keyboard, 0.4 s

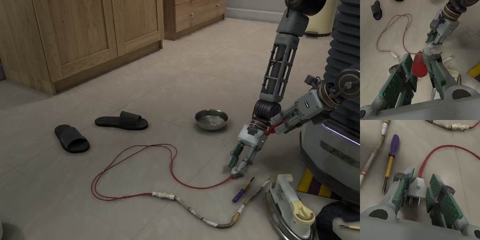R 186 720 947, -51 69 -51, -71 0 71, 33. L 282 477 818, -53 74 43, 80 26 54, 23. Camera 756, -1 49 87, 100 2 0

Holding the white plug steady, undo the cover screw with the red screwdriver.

R> x32 L> d9 r6 s11 i10 q13 l2 x23
